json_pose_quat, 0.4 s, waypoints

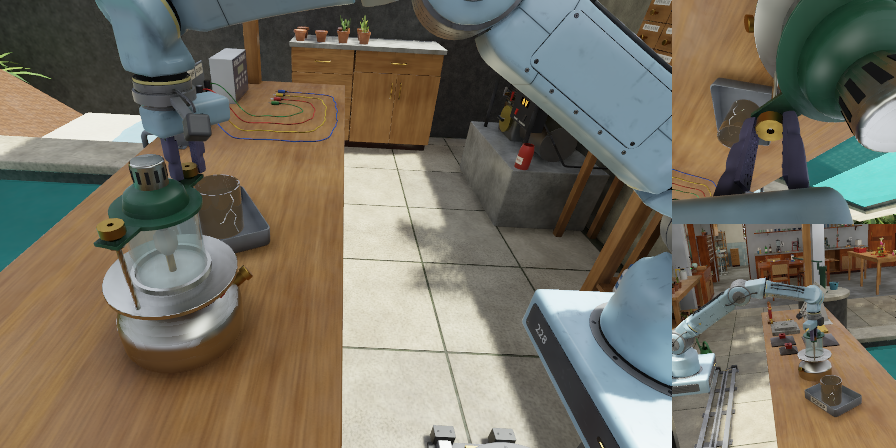R 712 -118 232, 0 0 -100, 60 80 0, 23. Base. Camera 504 343 460, -1 -84 -55, -100 -2 5
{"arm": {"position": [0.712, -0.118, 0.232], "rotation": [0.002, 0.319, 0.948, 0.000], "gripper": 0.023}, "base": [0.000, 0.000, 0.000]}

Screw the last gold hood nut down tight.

{"arm": {"position": [0.717, -0.127, 0.232], "rotation": [0.006, 0.688, 0.726, 0.000], "gripper": 0.013}}
